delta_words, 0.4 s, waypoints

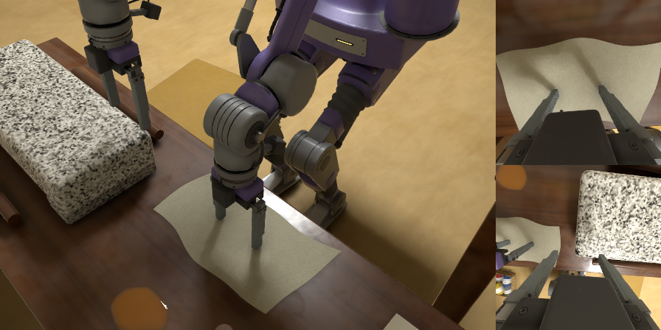R -204 483 610, 0 100 0, -71 0 70, 80. L -16 643 482, 0 100 0, -71 0 70, 80. Camera 657, 0 71 70, 100 0 0

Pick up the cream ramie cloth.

R down 1 near 1 tipaway 0 L left 24 down 3 near 15 tipaway 0
